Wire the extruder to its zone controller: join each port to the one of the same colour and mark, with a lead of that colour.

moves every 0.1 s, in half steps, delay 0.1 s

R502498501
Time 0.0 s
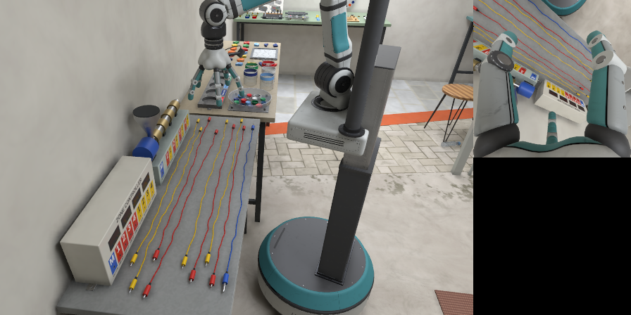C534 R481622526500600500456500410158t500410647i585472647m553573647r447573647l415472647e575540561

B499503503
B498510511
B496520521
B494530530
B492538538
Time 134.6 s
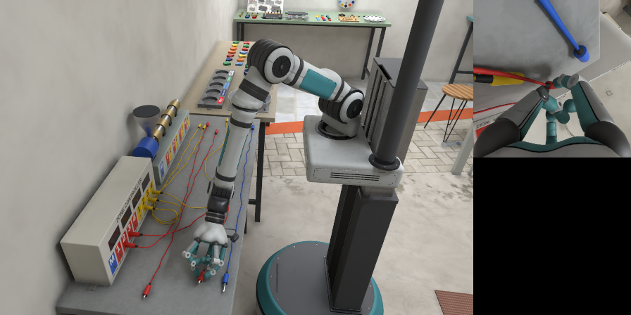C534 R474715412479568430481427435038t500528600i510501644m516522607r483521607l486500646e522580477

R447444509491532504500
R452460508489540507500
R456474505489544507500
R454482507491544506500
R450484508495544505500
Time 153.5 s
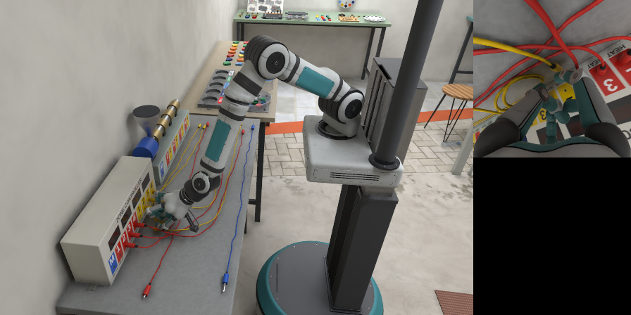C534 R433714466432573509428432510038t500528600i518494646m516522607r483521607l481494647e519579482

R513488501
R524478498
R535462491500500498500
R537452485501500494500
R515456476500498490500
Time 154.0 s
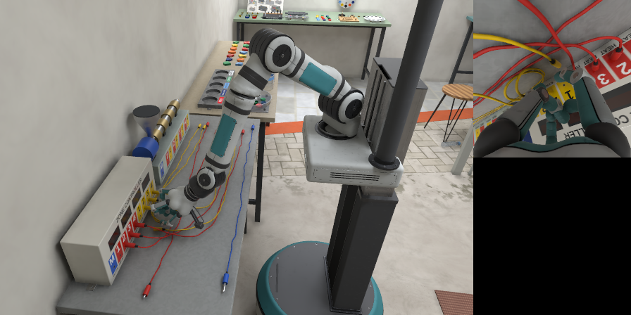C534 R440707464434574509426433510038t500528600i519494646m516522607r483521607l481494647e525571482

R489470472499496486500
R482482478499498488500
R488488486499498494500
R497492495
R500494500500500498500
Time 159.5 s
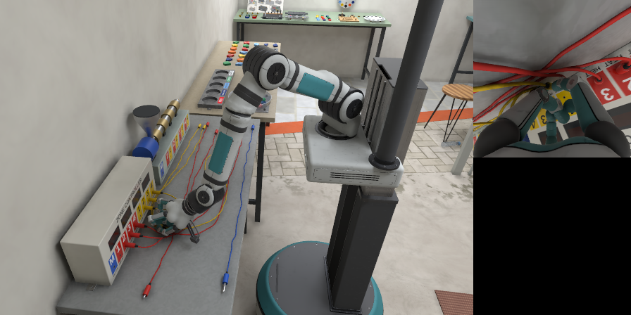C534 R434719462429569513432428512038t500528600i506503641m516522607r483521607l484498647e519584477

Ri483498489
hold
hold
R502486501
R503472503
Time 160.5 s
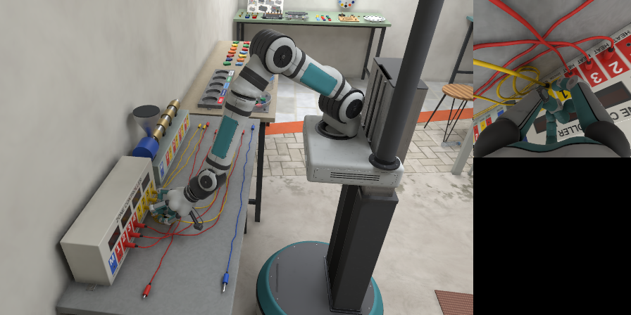C534 R436709464430571505429429505038t500528600i506503641m516522607r483521607l485498647e523574483

R487528507
R487522505
R493512504
R499504502
hold
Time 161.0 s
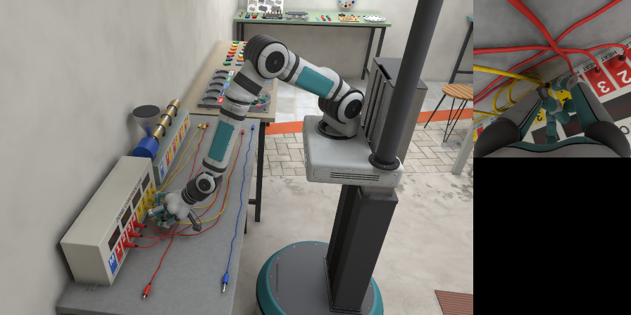C534 R434715465430571503429430503038t500528600i506503641m516522607r483521607l485498647e519579483

hold
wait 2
R497494503
R492490502
R484484504499502502500
R477480506
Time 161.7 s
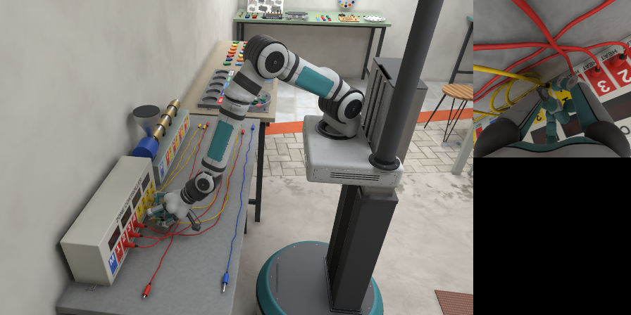C534 R433714465430571503429430503038t500528600i506503641m516522607r483521607l485498647e519579483

R475484506500502502500
R479492505
R482496502
R488496503
R492498502
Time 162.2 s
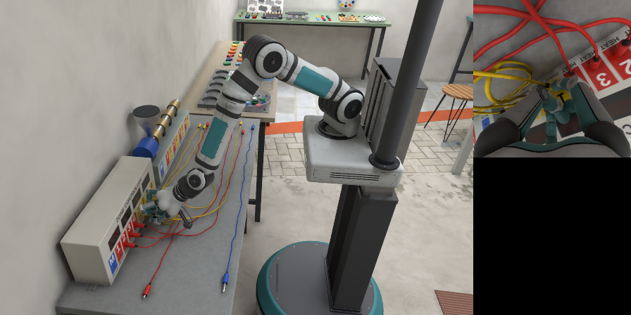C534 R426711466429570504430429504038t500528600i506503641m516522607r483521607l485498647e518579485

R492496502
R490496502
R491496504
R491496504
hold
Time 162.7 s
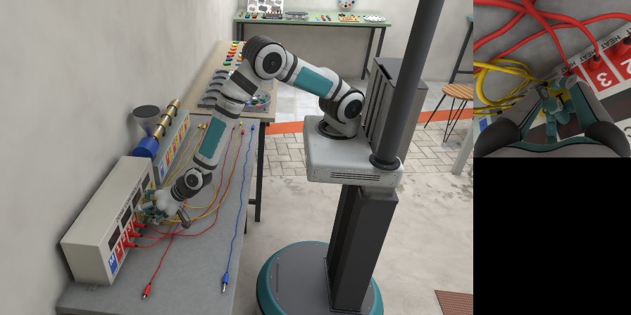C534 R425711466429570504430429504038t500528600i506500642m516522607r483521607l484495647e518580485

hold
hold
hold
R498496500
R502496501
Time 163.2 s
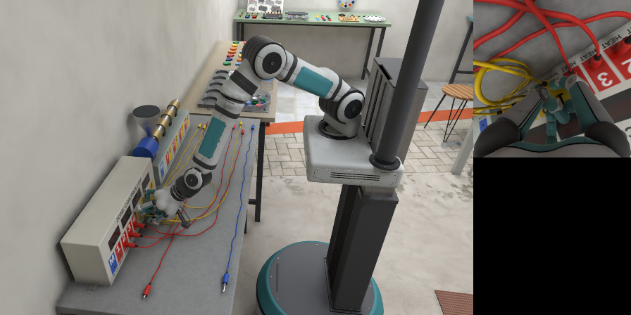C534 R425711466429571504430429504038t500528600i505499642m516522607r483521607l484495647e518580485

R512498499
R524500498
R532506496
R533508498
R527508500
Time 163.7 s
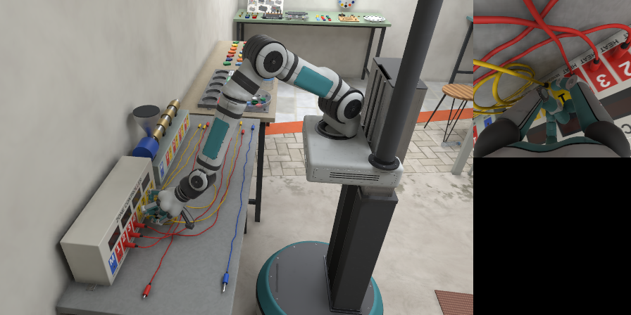C534 R430712466429570504430429504038t500528600i506502641m516522607r483521607l484497647e519579483

R520508499
R512506499
R508504500
hold
hold
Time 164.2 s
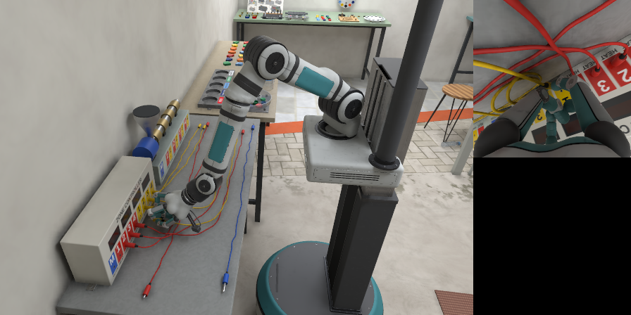C534 R433714465429570504430429504038t500528600i506502641m516522607r483521607l484497647e519579482

hold
hold
hold
R499494502
R493490504500502498500
R483484506499502496500
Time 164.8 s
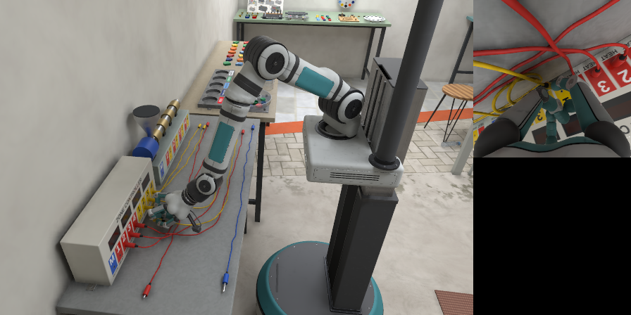C534 R433714465429570505430429504038t500528600i506502641m516522607r483521607l484497647e519579483

R475480508499500496500
R473484509
R475490508
R483494504
R488496501
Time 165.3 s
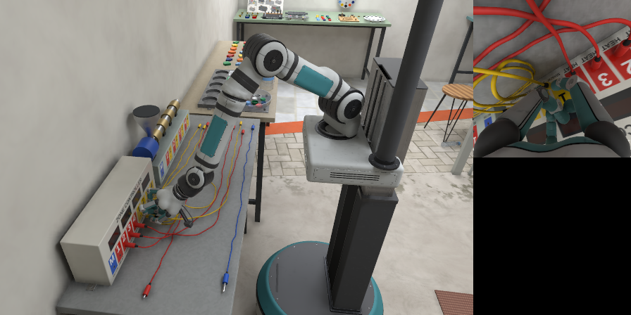C534 R426711467431572505428431505038t500528600i506502641m516522607r483521607l484497647e518579485

R492498500
R491496498
R490496500
R490496502
R490496502
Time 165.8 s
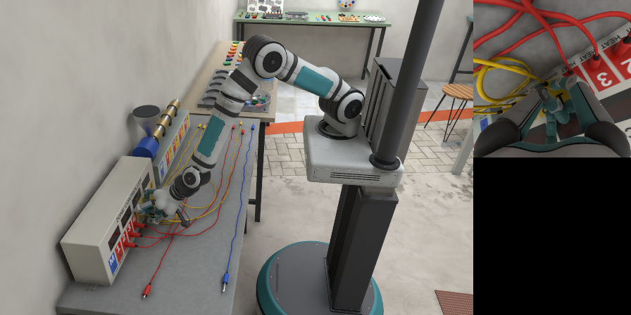C534 R425711466431572505428431505038t500528600i506500642m516522607r483521607l485494647e518579485

hold
hold
R497496503
R502496501
R512498499
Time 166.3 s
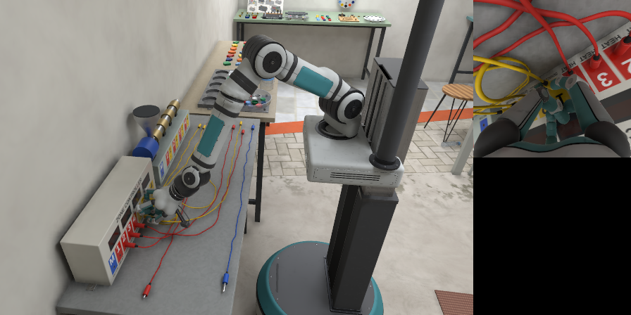C534 R425711466431572505428431505038t500528600i506500642m516522607r483521607l485494647e518579485

R522502499
R533506498
R533506498
R526508498
R518508500
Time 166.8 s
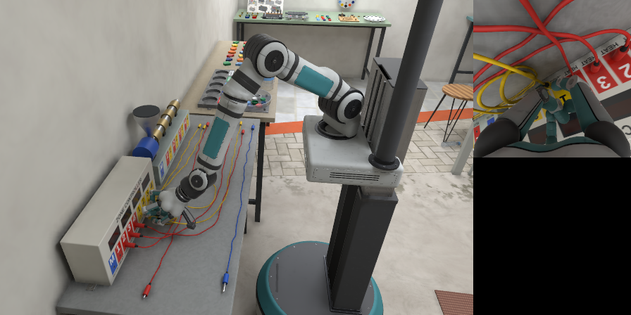C534 R431713465431572505428430505038t500528600i506502641m516522607r483521607l484497647e519578483

R515506501
R510504500
hold
R502498501
hold
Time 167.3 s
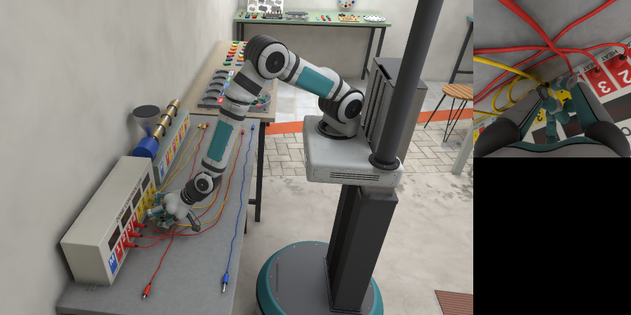C534 R433714465431572505428431505038t500528600i506502641m516522607r483521607l484497647e519579483

hold
hold
R497494503500496502500
R493492504499490504500
R485486506498484509500
R477482508499478513500
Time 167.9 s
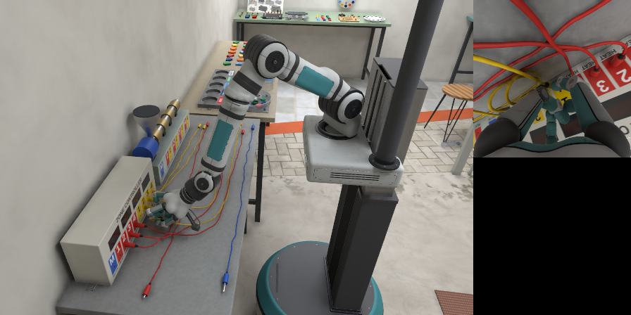C534 R432713465429570501430429501038t500528600i506502641m516522607r483521607l484497647e519578485

R475486508500482510500
R477492508499488504500
R481496505
R486496503
R490496502500500502500
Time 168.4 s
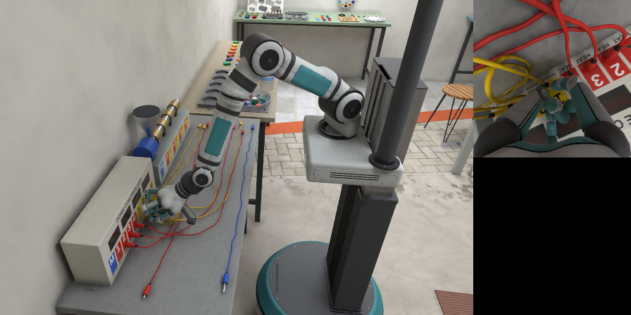C534 R425711466426567492434425493038t500528600i506502641m516522607r483521607l484497647e516579488

R488494503
R488496503
R490496502l522504487
Ri484504489l523501487
R497496503i485506488l522499488
